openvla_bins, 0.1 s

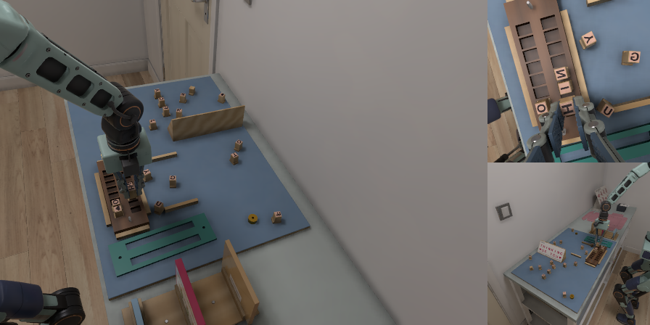R -271 64 851, -17 59 79, 90 -24 37, 17. Base. Camera 781, 11 -69 -72

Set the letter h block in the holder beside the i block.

127 132 132 127 128 130 20 128 128 128
